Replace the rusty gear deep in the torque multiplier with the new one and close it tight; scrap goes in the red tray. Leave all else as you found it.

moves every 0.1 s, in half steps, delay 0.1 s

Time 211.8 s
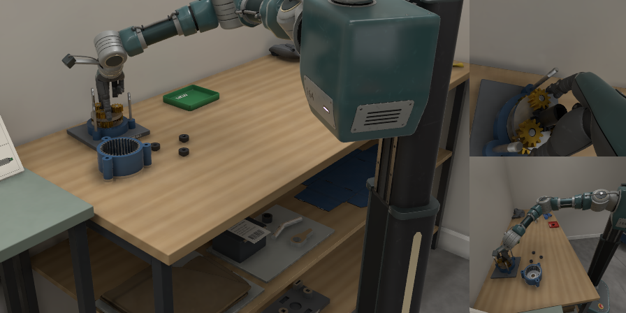C527 R408665641500600500470500595096t515491624i523601626m506603626r490541566l478539560e495589626

hold
R502498498
hold
Rt500504501i501501500m500498500
Rt500506501i500498500m500496500
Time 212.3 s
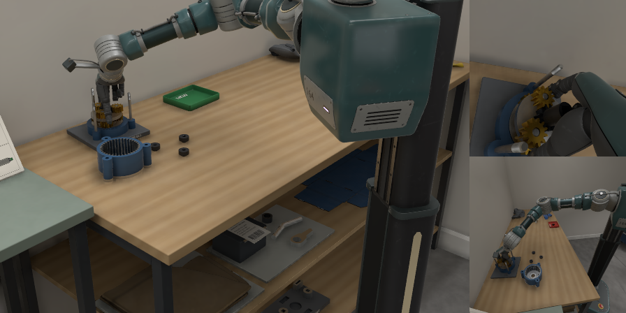C527 R408666641500600500470500595096t515491624i523601626m506603626r490541566l478539560e495590626

Rm500496500
Rt500503500i500497500m500496500
Rt500502499i500497499m500495499
Rt500502500m500495500
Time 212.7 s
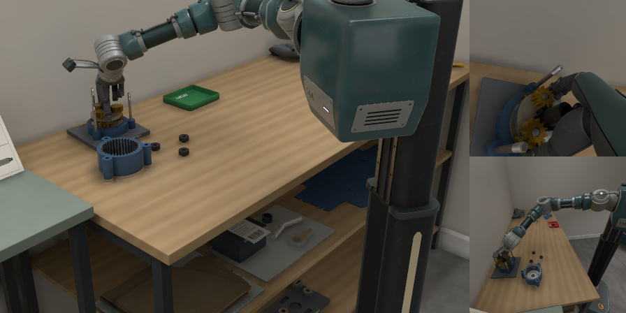C527 R408666641500600500470500595085t515497625i523598626m506598625r490541566l478539560e495590626

Rt500503500i500497500m500495500
Rt500504500i500495500m500494500
Rt500499500i500495500m500499500
Rt500502500i500499500m500498500
Rt500512501i500496501m500495500r500500498l501501498
Rt501521501i500492501m500491500r500500497
Rt501523500i499489501m500489499l501501497
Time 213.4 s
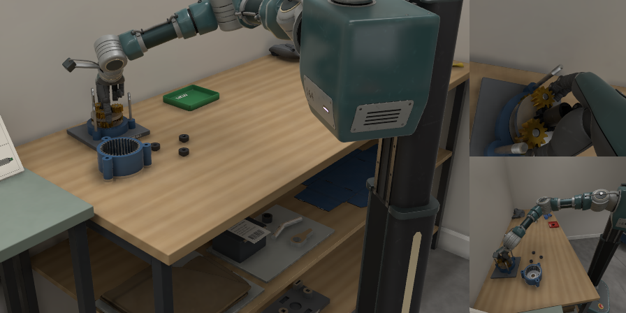C527 R408666641500600500470500595079t515500625i524594625m506594625r490540565l478539559e495590626

Ri499488501m500487499r500500497
Rr500500497l501500498
Rl500500498
Rr500500497l500500498
hold
R503498496r500501497l500501498
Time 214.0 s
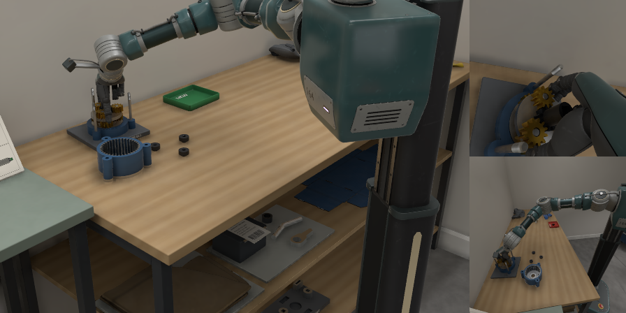C527 R408666641500600500470500595077t515501625i524593626m506593625r490540560l479540555e495590626

R503498496500502500500
hold
Rr500501498l500501498
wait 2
Rt500511501i499494501m500494500
Rt500499500i500499500m500499500r500500501l500499501
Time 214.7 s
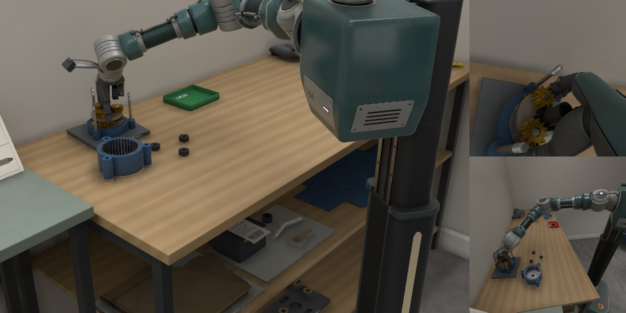C527 R408666641500600500471500596079t515500625i524595626m506594625r490542557l478541552e494590626

Ri500501500m500501500
Rt500498500i500501500m500501500
Rt500498500i500502500m500502500
Rt500498500i500502500m500502500
Rt500494500i500506500m500508500r500499502l501499502
Rm500507500r500499504l501498503
Rt500496500m500504500l501499505
hold
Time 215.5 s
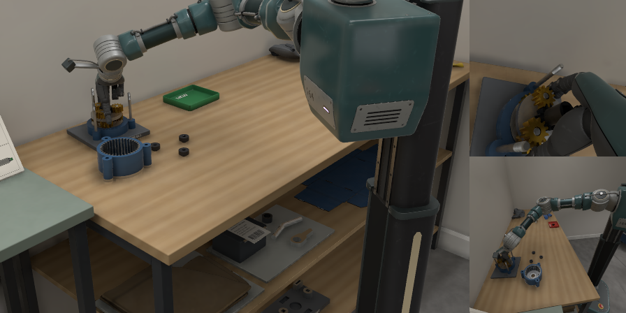C527 R408666640500600500471500596095t515493624i524602625m506603625r490541560l479539555e494590626

R504488499t500499500r500500502l500500503
R504472499r500500502
R502452498l500500502
R502432498r500500502
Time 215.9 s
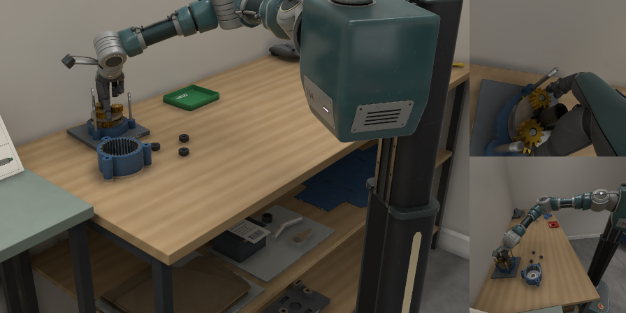C527 R408663640500600500471500596095t515492624i524602625m506603625r490541563l478539558e495589626

R504426499r500500502
R504430499r500500502
R502450498
R502476498r500499501
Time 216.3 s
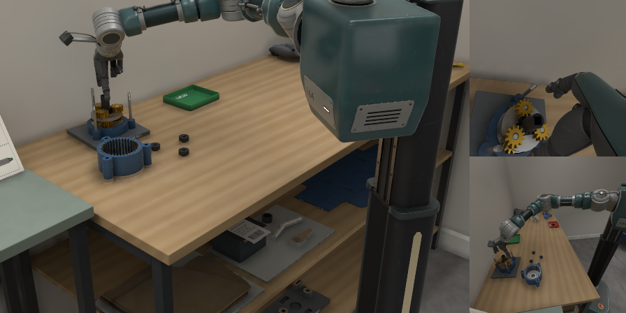C527 R408648640500600500471500596096t515492624i524602625m506603625r490541565l478539559e498585628

hold
hold
R502518498
R502540500500498500500
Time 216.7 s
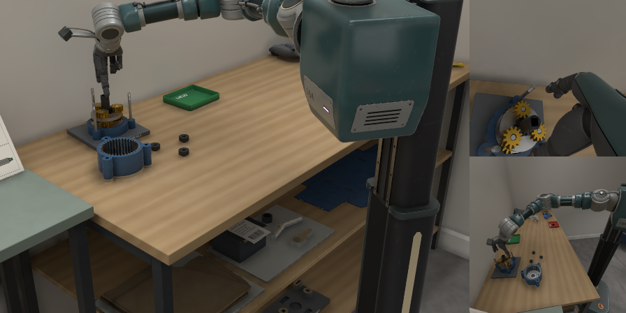C527 R408647640500600500471500596096t515492624i524602625m506603625r490540566l478539559e498584628

R500552500
R502554498
R503554496
R502548498e487512492
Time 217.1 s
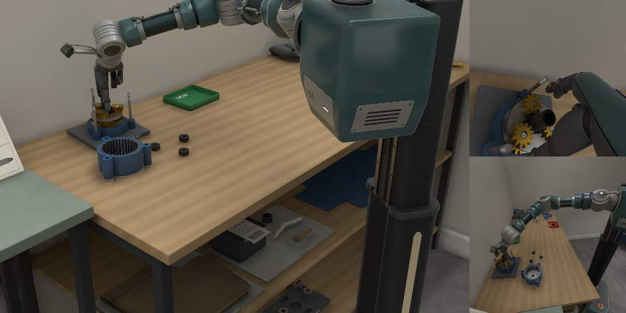C527 R408658641500600500470500595096t515492624i524602625m506603625r490540566l478539559e496587627

R502538498
R502524498
R504512499
hold
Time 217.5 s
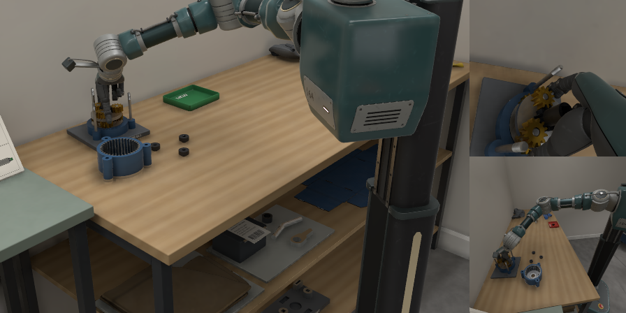C527 R408666641500600500470500595096t515492624i524602625m506603625r490540566l478539559e494589626

hold
Rt500503500i500498500m500497500
Rt500505500i500496500m500495500
Rt500505500i500496500m500495500
Rt500505500i500496500m500495500
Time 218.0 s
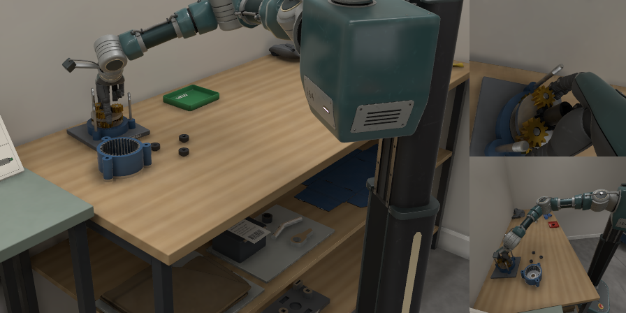C527 R408666641500600500470500595088t515496624i524599626m506599625r490540566l478539559e494589626

Rt500505500i500496500m501495500
Rt500505500i500496500m501495500
Rt500505500i500501500m501500500
Rt500505501i499499500m500498500
Rt500514501i499494501m500493500r500501498l501500498
Rt501522500i499489501m499488499r500500497
Rt501523499m500488499l501500497
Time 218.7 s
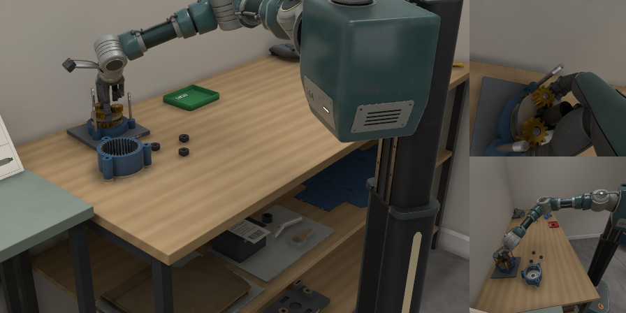C527 R408666640500600500470500595078t515502625i524595626m506595625r490540565l479539558e494589626

Ri499489501m500488500r500500497
Rr500500497l501500498
Rl500500498
Rr500500497l500500498
hold
Rm500488499r499501497l500501498
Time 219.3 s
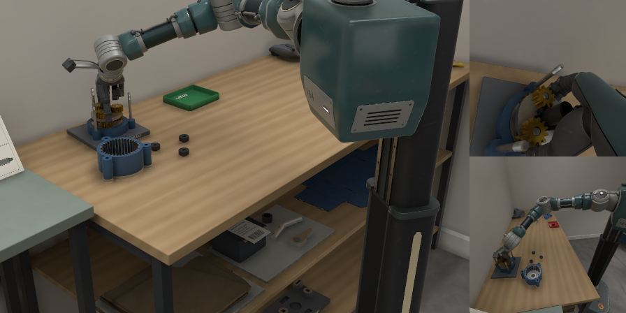C527 R408666640500600500470500595077t515502624i524594626m506594625r491540560l479539554e494589626

R502498498500502500500
hold
Rr500501499l500501498
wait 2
Rt500511501i500495501m500494500
Rt499500500i500499500m500499500r500499500l500500501
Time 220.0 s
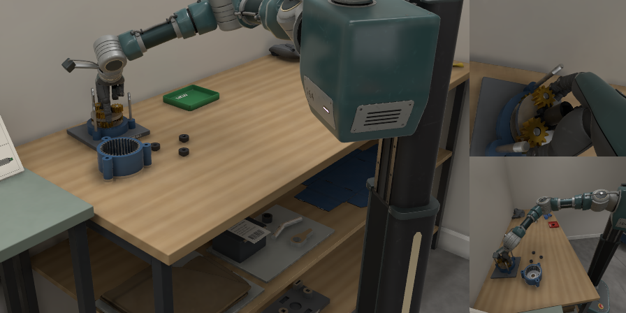C527 R408666641500600500471500596079t514500624i524595626m506595625r490541557l478541552e494590626

Rt500499500i500501500m500501500
Rt500499500i500502500m500502500
Rt500499500i500503500m500502500
Rt500498500i500503500m500503500
Rt500492500i500506499m500507500r500500502l500500502
Rm500505500r500501505l501497503
Ri500502500r500500505l501498504
Rl500499502
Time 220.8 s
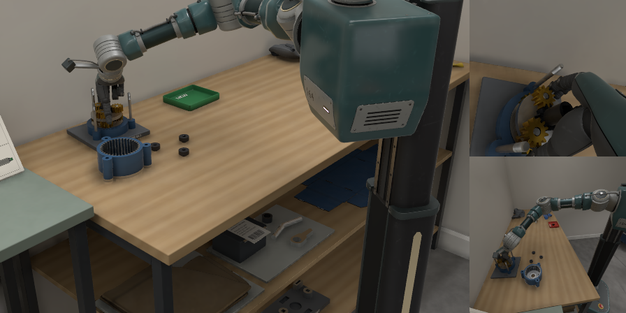C527 R408666640500600500471500596095t514492624i524602625m506602625r490540559l478540554e494590626

R502488498r500500502l500500502
R502472498r500500502
R504452499r500500502l501500502
R504432499r500500502
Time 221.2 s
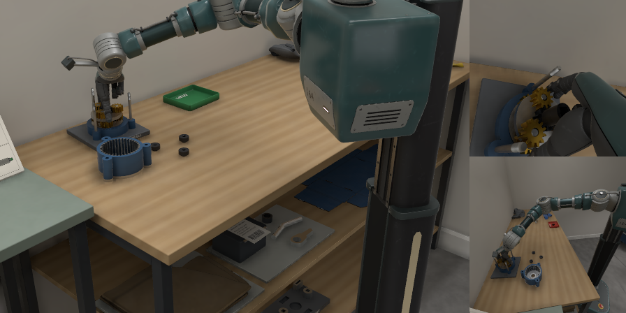C527 R408665640500600500471500596096t514491624i524602625m506602625r490541563l478539556e495589626

R504424499r500500502l501500502
R502430498l500500502
R502450498
R502476498
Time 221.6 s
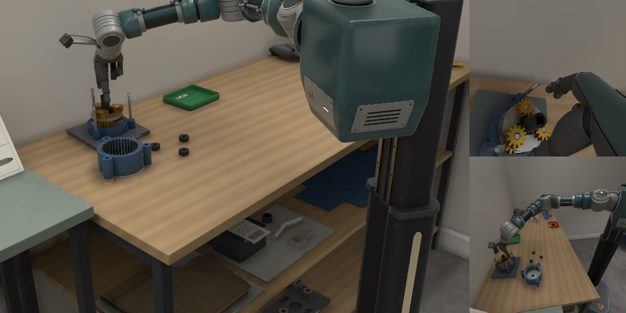C527 R408649640500600500471500596096t514491624i524602625m506602625r490540566l479539559e497585628

hold
hold
hold
hold
R502518498
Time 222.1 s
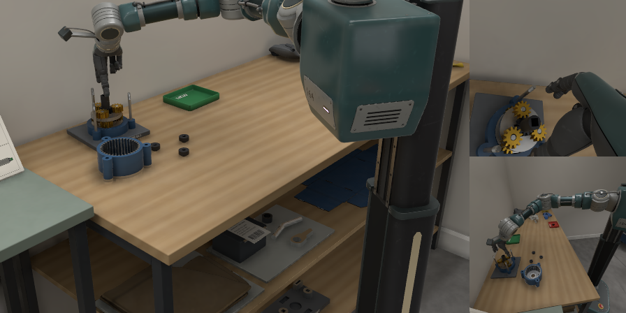C527 R408647640500600500471500596096t514491624i524602625m506602625r490540566l479539560e498584628

R502538500500498500500
R502552500
R502554498
R503554496
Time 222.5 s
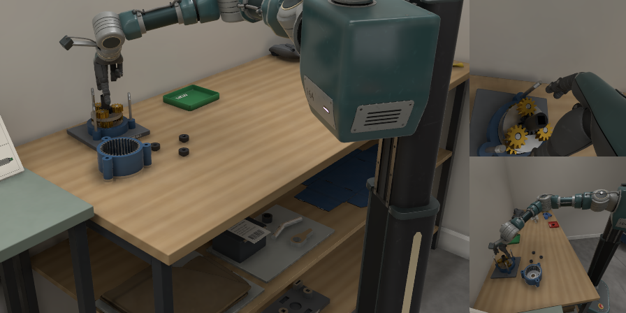C527 R408654641500600500470500595096t514491624i524602625m506602625r490540566l479539560e497586628

R502548498
R502538498
R502526498
hold
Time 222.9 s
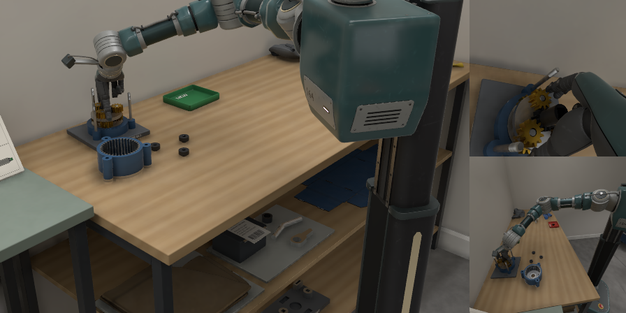C527 R408665640501600500470500595096t514491624i524602625m506602625r490540566l479539560e495589626

R502500498
hold
hold
Rt501505500i500495500m500495500
hold
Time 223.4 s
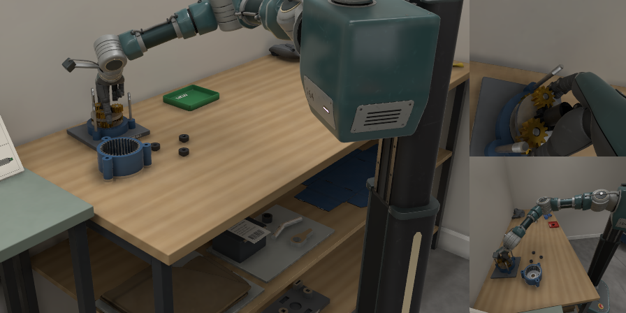C527 R408666641500600500470500595095t514492624i524602626m506602625r490540566l479539560e494590626

Rt500505500m500495500
Rt500505500i500496500m500495500
Rt500505500i500496500m500495500
Rt500505500i500496500m501495500
Rt500502500i499500500m501499500
Rt500510501i499497501m500496500r500500499l500500499
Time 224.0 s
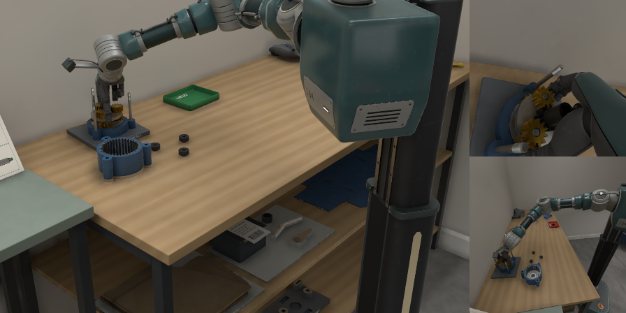C527 R408666641500600500470500595080t515499624i524595625m506594625r490540566l479539560e494590626

Rt500519501i499492501m500492500r500500497l501500497
Rt501524500i499488501m500489499
Rt501522500m500488499r500500497l501501497
Rt501522499r500500497l501500497
Rl500500498
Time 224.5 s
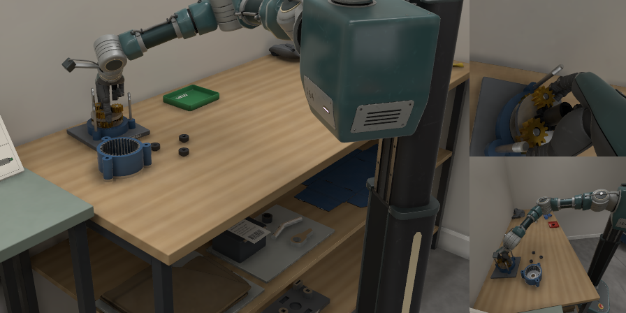C527 R408666641500600500470500595077t515501625i524594626m506594625r490540562l479539556e494590626

Rr500500497l500500498
hold
R504498499r500501497l500501498
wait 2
Rr499501498l500501499
hold
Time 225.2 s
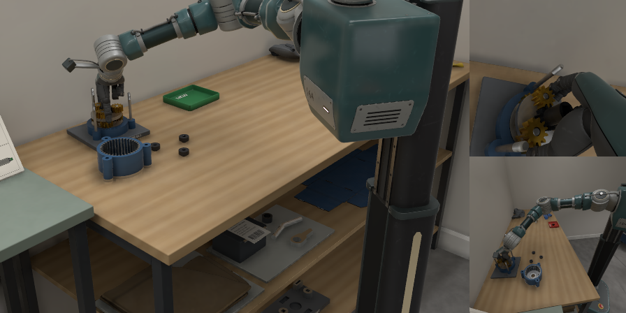C527 R408666641500600500470500595077t515502624i524594626m506594625r490542557l479541552e495590626

hold
Rt500511501i500494501m500494500
Rt499500500i500499500m500499500r501500501
Rt500499500i500501500m500501500
R503498496t500499500i500502500m500502500
Rt500499500i500502500m500502500
Rt500498500i500503500m500503500
Rt500492500i499507499m500507500r500498502l500499502
Rm500506500r499499504l501497503
Ri500502500m500503500l500498505
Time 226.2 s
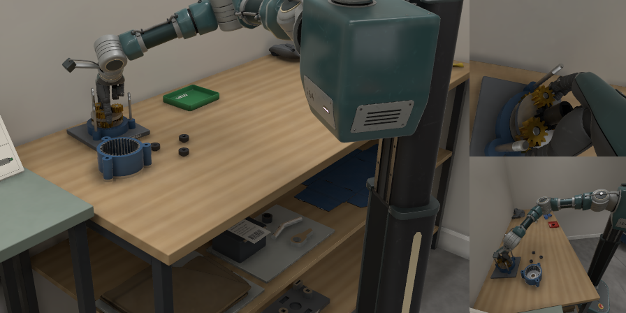C527 R408666640500600500470500595088t515496624i524600625m506599625r491541558l478541552e495590626

Rr499500502l500500504
R502490498r500501504l500500502
R502472498l501500502
R504450499
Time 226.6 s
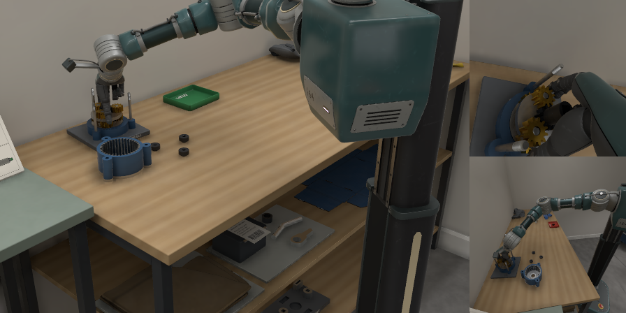C527 R408666640500600500470500595096t515491624i524602625m506602625r490541562l478539557e495590626

R504432499r500500502l500500502
R504426499
R502430498r500499501l500500501
R502450498
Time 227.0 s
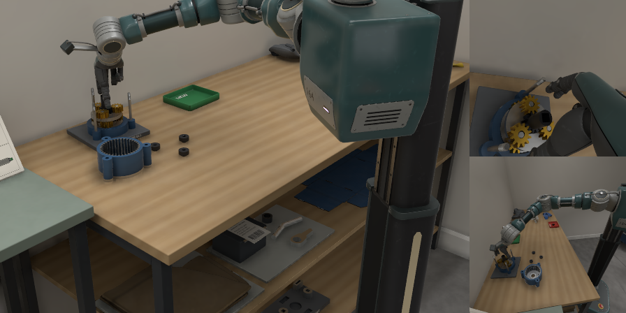C527 R408653640500600500470500595096t515491624i524602625m506602625r490541565l478539559e497586628

R502476498
hold
hold
R502518500
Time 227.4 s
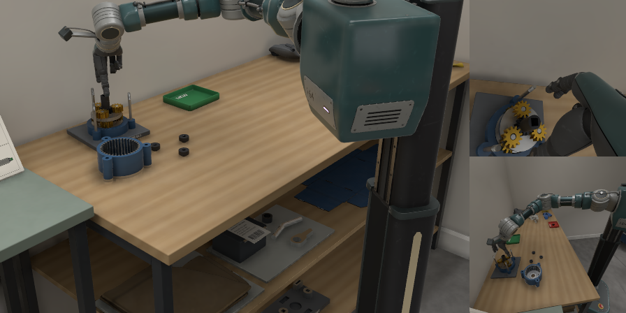C527 R408646640500600500470500595096t515491624i524602625m506602625r490540566l479539559e498584628

R502540500
R502552498
R502554498
R502552498e487512492
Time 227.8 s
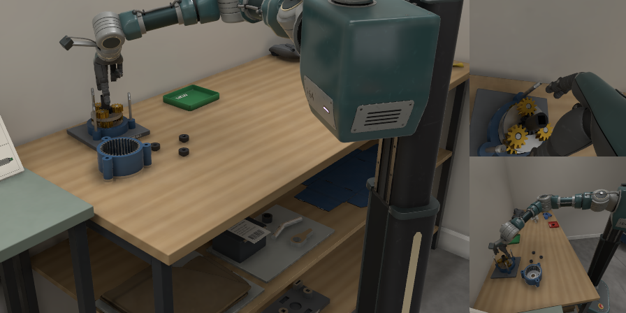C527 R408654641500600500470500595096t515491624i524602625m506602625r490540566l479539559e497586628

R502548498
R502538498
R504526499
R504512499
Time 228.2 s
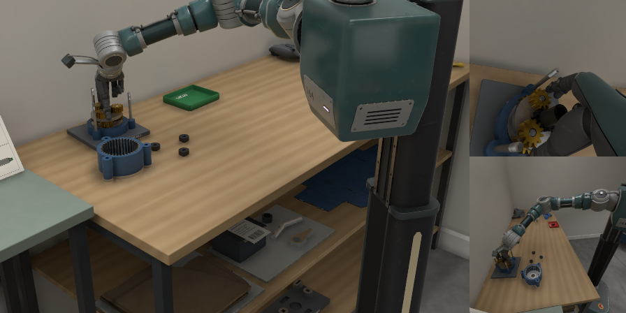C527 R408664640500600500470501595096t515491624i524602625m506602625r490540566l479539559e495589626

hold
hold
hold
Rt500505500i500495500m500495500
hold
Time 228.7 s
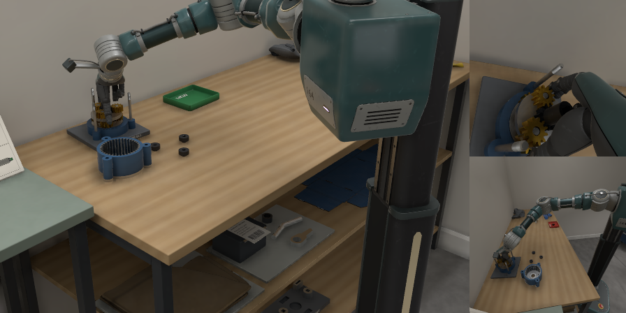C527 R408666641500600500470500595095t515491624i524602625m506602625r490540566l479539559e494589626

Rt500505500i500496500m500495500
Rt500505500i500496500m500495500
Rt500505500i500496500m500495500
Rt500505500i500499500m501495500
Rt500501500m501499500
Rt500509501i499496501m500496500r500500499l500500499
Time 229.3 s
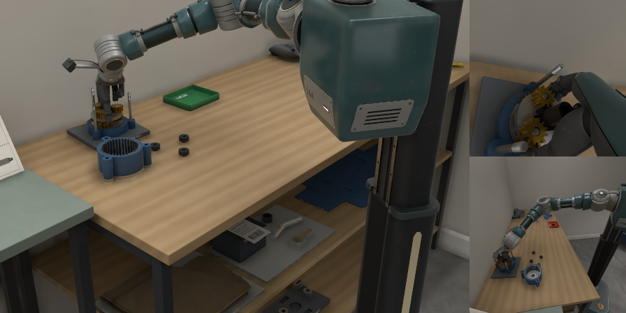C527 R408666641500600500470500595080t516500624i524596625m506595625r490540566l479539559e494589626

Rt500518501i499490501m500492500r500500497l501500497
Rt500523500i499488501m500488499
Ri499488501r500500497l501501497
Rm500488499r500500497l501501497
Rt501522500
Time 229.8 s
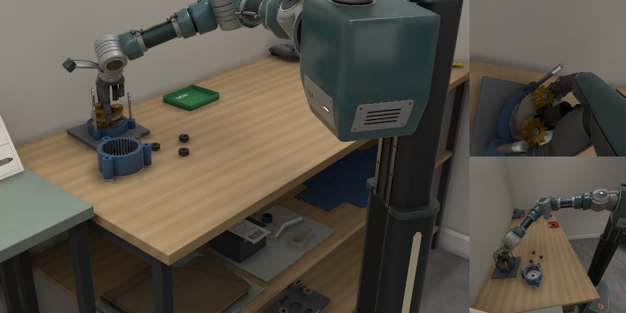C527 R408666641500600500470500595077t515502625i524594626m506594625r490540562l479539556e494589626

Rr500500497l500500498
hold
Rr500501497l500500498
R503498496
hold
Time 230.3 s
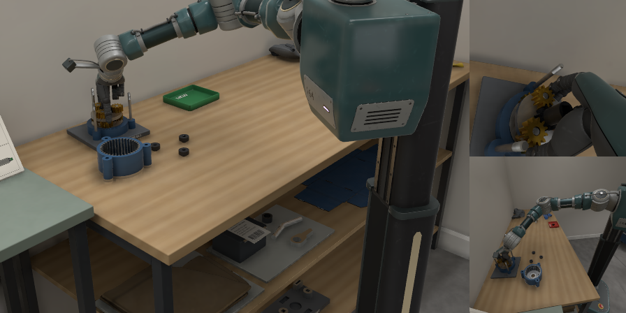C527 R408666641500600500470501595077t515502625i524594626m506594625r491541559l479540553e494589626

R503498494r499501498l500501499
hold
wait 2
R505498495r500501499l500501499
hold
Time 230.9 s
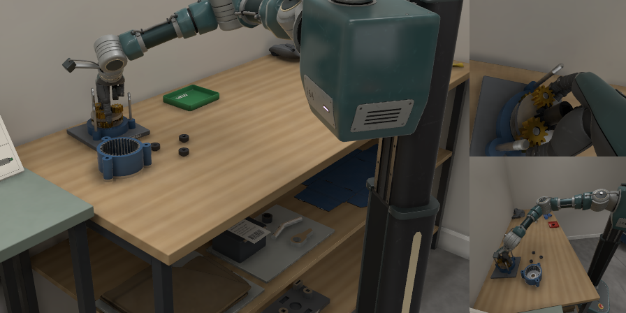C527 R408666640500600500470500595077t515502625i524594626m506594625r490542556l478541551e494589626

hold
R505498497502500500500
hold
hold
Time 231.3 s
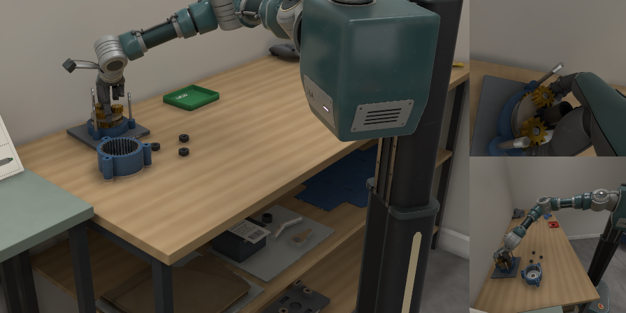C527 R408666640500600500470500595077t516502625i524594626m506594625r490543555l478542550e495589626

Rt500517500i499490501m500491500
Rt500507500i500496500m500496500
Rt500499500i500501500m500501500
Rt500499500i500501500m500501500
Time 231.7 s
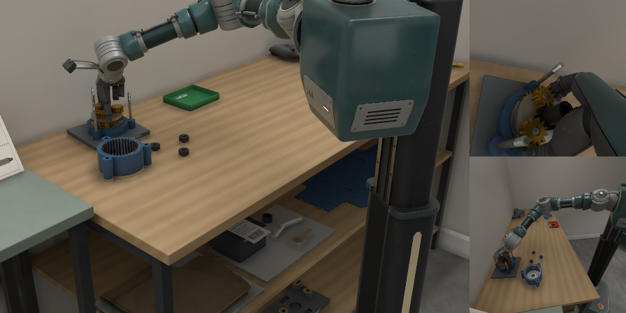C527 R408666640500600500470500595078t516502625i524595626m506594625r490543555l478542550e495589626

Rt500498500i500502500m500501500
Rt500498500i500502500m500502500
Rt500494500i500505500m500505500r500500501l500500501
Rt500493500i500505500m500507500r500499504l500499503
Ri499502500m501504500r500497505l501497504
Rt500497500r500498506l500499504
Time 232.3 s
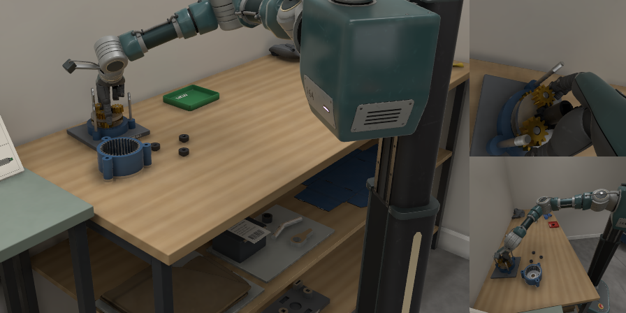C527 R408666639500600500470500595089t515496625i525601625m506599625r490542556l478542551e495589626

R502496500l500499502
R502482500l500500502
R502464498r500500502
R504442499r500500502l501500502
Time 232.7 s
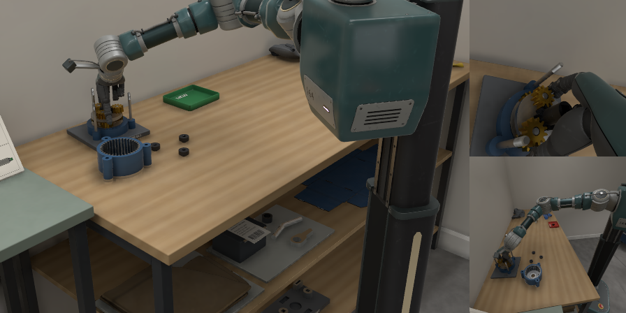C527 R408665640500600500470500595095t515492624i524601625m507602625r490540563l478539556e495589626

R504428499r500500502
R503426496r500500502l501500502
R503436496
R502460498l500500502
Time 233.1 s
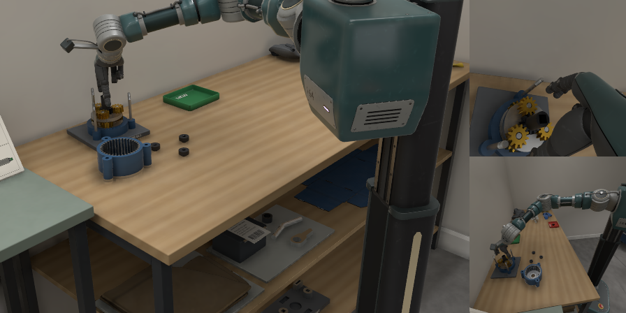C527 R408651640500600501470499595095t515492624i524602625m507602625r490540565l479539558e498585628

hold
hold
hold
Ri500501500
Rt500497499i500505498m500501499r500500501
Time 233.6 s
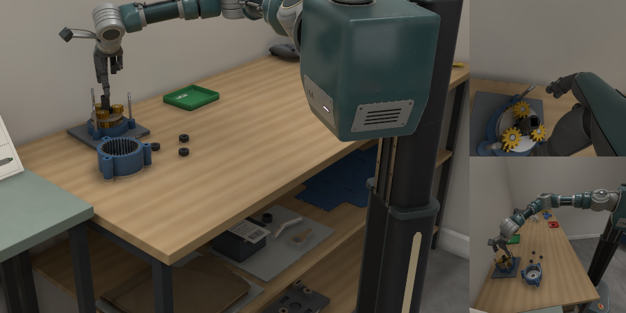C527 R408647640500600500470500595095t515492624i524602625m507602625r490540566l478539560e498584628

Rt500488495i499513493m499509496r499500511l500500503
R502498498t500480489i498521487m498519490r497521539l500504526
Rt498478486i498522485m498523487r494562546l495535545
Rt499483487i499516487m498517489r498588524l490576528
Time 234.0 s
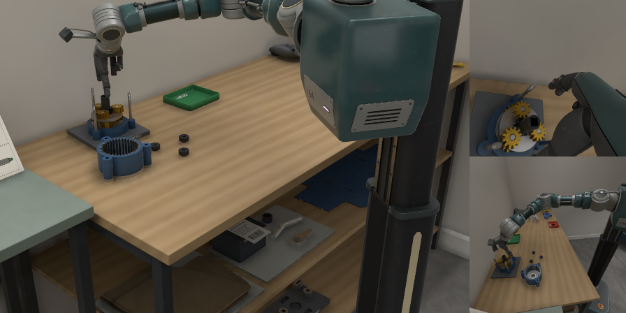C527 R408647640500600500470500595096t516481620i523614620m506611621r489541582l480538567e498584628

Rt500491491i499508493m499511492l491577500
Rl498547482
Rr501510494l501515487
R503498494t500502502i500497502m500497502r500500501
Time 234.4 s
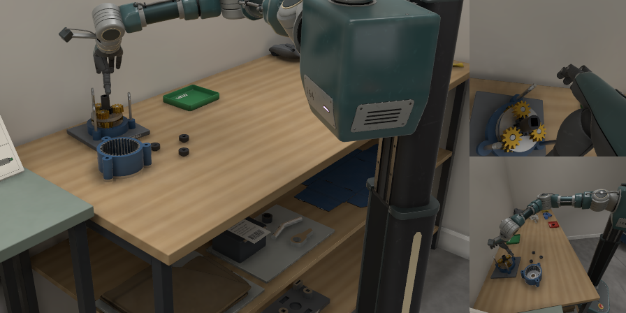C527 R408647640500600501470500595096t515464606i521630607m504630609r487627607l470617593e498584628

R510498475498502500500t500502501i500498501m500499500r500498502
R517498450t500505504i500496502m500498501
R527496425496504499500t500502503i500498502m500498502
R531496409496506499500t500503503m500498501
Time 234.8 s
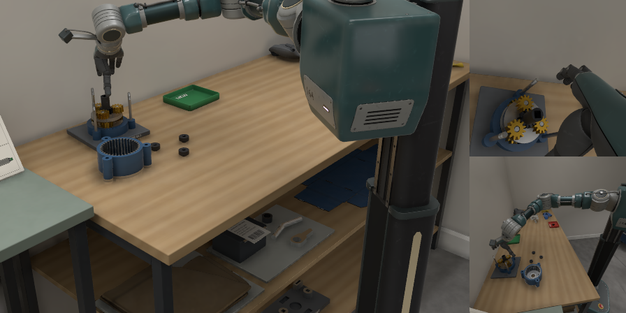C527 R410647635500600500471500596096t515466608i521627609m504629609r487627607l471621588e498584628

R534498402496506499500t500499499i500501500m500499501
R535500398494504497500t500499500i500500501
R532506400494504497500t500499500m500500501
R532516401494506499500i500499500
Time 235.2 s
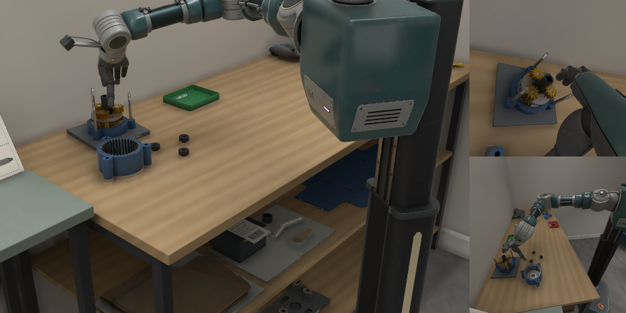C527 R417646614501600497475503597096t515467610i521627610m504627611r487627608l471621588e497585628

R531532407494506499500e472518484
R528544415496504497500
R522544432496504497500
R519540448
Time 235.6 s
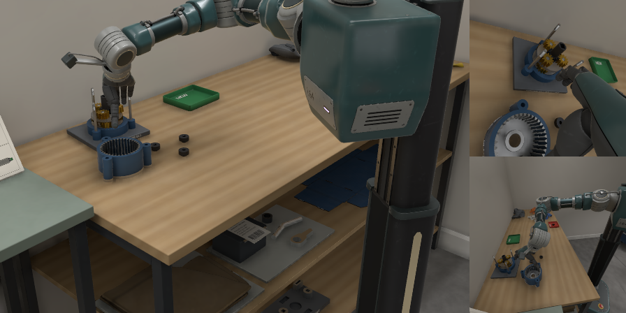C527 R423652595501600493478507597096t515467610i521626610m504627612r487627608l471621588e492589625

R512524471
hold
hold
hold
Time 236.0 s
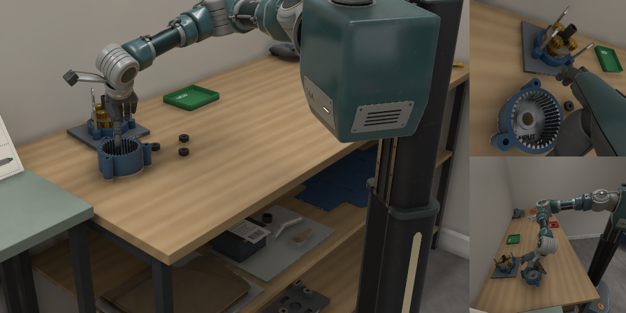C527 R425658588502600492480508598096t515467610i521626610m504627612r487627608l471621588e489592622

R502518498
R504538499
R504548499500498500500
R504548499
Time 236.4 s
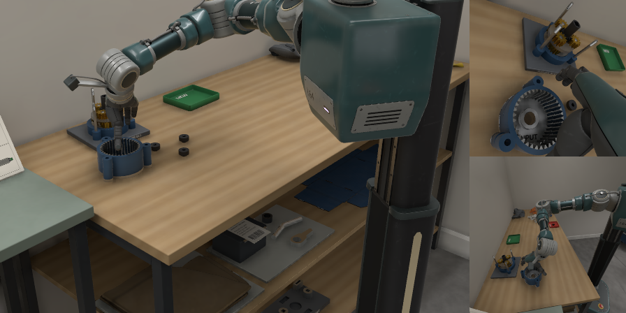C527 R425661588502600492480508598096t515467610i521626610m504627612r487627608l471621588e489594622

R502538498
R502524498
R502510498
hold
